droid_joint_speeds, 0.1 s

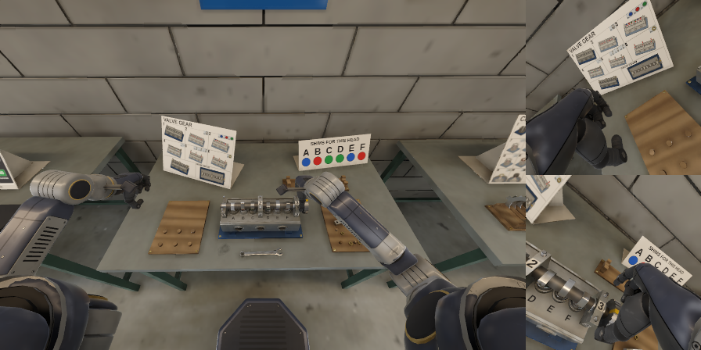R joints 49 40 -81 110 17 -84 43, 484 -135 187, 1 0 -100, 100 2 1, 54, tips 15 -1 124, 15 94 126, 6 43 74, -10 41 65, -21 38 58. L joints 93 63 -82 106 60 -68 9, 447 403 242, 0 0 -100, -100 -1 0, 20, tips 17 -22 106, 17 -72 108, 6 -43 74, -10 -40 66, -22 -39 60. Torso joints 684. Base. Head 0 49. Camera 111 1 743, 66 0 -75, 0 -100 0

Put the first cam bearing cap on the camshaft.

[-0.06, 0.05, 0.07, 0.02, 0.04, -0.06, 0.01, 0.43, 0.000, 0.000, 0.000, 0.000, 0.000, 0.000, 0.000, 0.000, 0.000, 0.000, 0.000, 0.000, 0.000, 0.000, 0.000, 0.00, -0.01, -0.01, 0.00, -0.01, 0.00, 0.00, 0.78, 0.000, 0.000, 0.000, 0.000, 0.000, 0.000, 0.000, 0.000, 0.000, 0.000, 0.000, 0.000, 0.000, 0.000, 0.000, 0.003, 0.000, 0.000, 0.00, 0.00, 0.00]
